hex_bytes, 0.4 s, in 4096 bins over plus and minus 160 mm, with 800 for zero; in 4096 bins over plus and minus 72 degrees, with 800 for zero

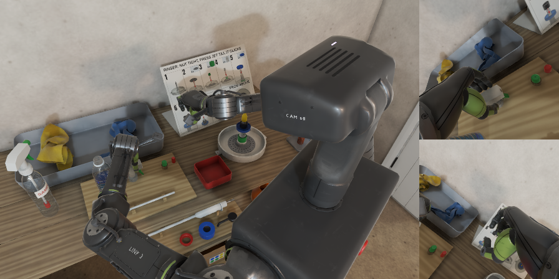R -73 647 808, -25 91 32, -56 -41 72, 13, tips 17 28 106, 18 67 108, 6 44 74, -10 40 66, -21 39 60. L -263 813 731, 4 100 2, 47 0 -89, 41, tips 15 -20 124, 21 -75 126, 4 -77 125, -12 -77 122, -28 -80 109. Base. Camera 1694, 1 68 73, 100 -1 0

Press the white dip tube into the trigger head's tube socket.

7FF803805800800800DFD8008008008008008008008008008008008008008008008047FA7FF7FC80080FA2E7FF7BA8028008407FA80182B7FD8018448017FF831800800800800
